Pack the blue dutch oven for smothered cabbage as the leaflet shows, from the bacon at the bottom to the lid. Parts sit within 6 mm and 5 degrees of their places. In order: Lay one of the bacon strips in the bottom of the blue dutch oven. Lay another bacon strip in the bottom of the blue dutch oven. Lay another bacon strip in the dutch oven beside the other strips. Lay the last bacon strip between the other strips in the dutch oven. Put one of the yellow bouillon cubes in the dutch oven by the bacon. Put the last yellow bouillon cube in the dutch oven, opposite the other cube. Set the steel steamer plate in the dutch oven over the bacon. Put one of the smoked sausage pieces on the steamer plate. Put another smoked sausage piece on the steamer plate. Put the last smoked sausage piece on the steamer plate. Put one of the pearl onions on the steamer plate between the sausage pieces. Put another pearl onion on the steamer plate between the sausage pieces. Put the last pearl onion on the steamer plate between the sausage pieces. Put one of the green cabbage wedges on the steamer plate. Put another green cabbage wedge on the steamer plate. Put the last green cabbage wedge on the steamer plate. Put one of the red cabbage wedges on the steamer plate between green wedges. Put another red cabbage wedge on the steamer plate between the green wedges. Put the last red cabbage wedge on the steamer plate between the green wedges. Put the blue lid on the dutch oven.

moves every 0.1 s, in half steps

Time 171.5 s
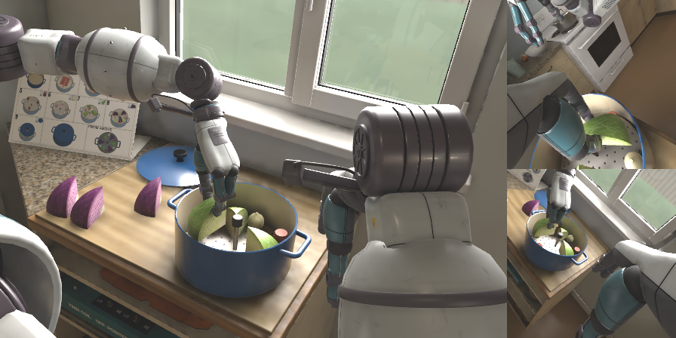C528 R533594370500600500511500599119t521486652i530630654m506630654e538626272 L488625440500600500444500583010t521464653i523423655m509444578e367565485

L500562500e501532504
L499562498e502530503
L499560498e504526502
L500544500
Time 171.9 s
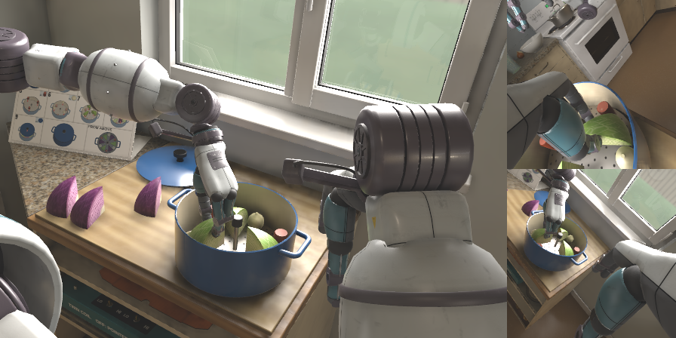C528 R533594370500600500511500599119t521486652i530630654m506630654e538625272 L488637440500600500444500583010t521464653i523423655m509444578e367571486

L500534500t502488497i501511497
L500516500t501496499i501504499
L500504500t500501500i500499500
hold
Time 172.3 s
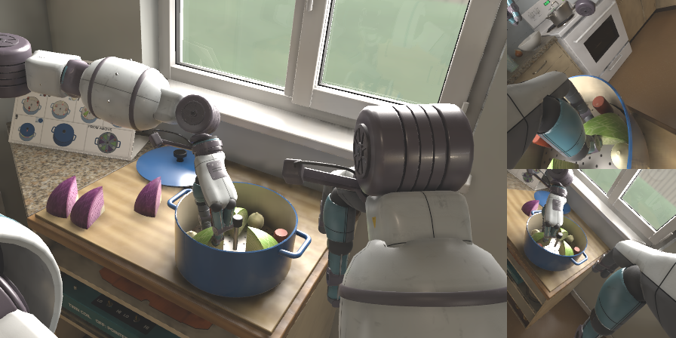C528 R533594370500600500511500599119t521486652i530630654m506630654e538626272 L488642440500600500444500583012t521465653i523421655m509444578e367573486

Lt500501500
Li500500499
Lt500503500i499498500
Lt500507500i499492500m500501503
Lt500507500i499492500m500501504
Lt500503500i499495500m500500507
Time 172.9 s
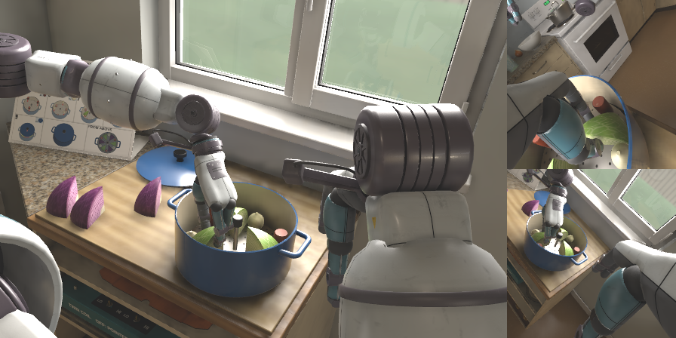C528 R533594370500600500511500599119t521486652i530630654m506630654e538626272 L488642440500600500444500583020t521470653i523415655m509445580e367573486

Li500499500m500500508
Lt500499500m500500508
Lm500500506
Lm500500503
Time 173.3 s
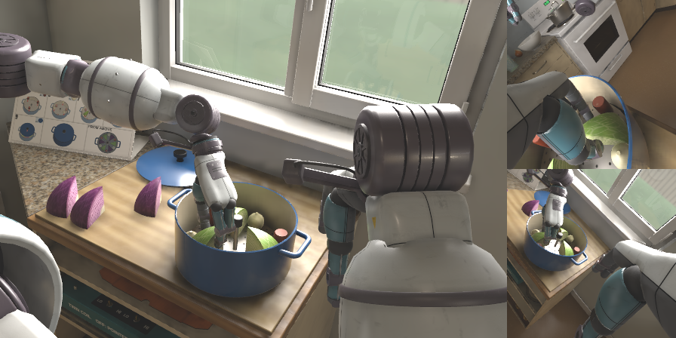C528 R533594370500600500511500599119t521486652i530630654m506630654e538626272 L488642440500600500444500583022t521472653i522412655m509446590e367573486

Lm500500502
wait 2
L498478501m500500501
L495454506500498500500t500502500i499498500
L483430524500492500500t500503500e465458502
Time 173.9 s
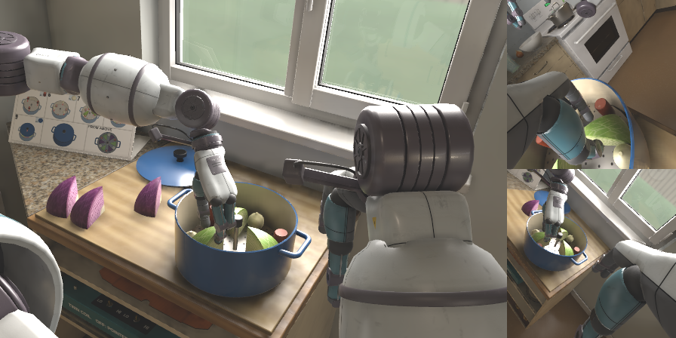C528 R533594370500600500511500599119t521486652i530630654m506630654e538626272 L488637440500600500444500583022t521472653i522412655m509446593e366571486

L466422545500484500500e446450503
L448428570500478500500i500499500e420460507
L436448583500474500500e407476506
L430476592500472500500e399488504
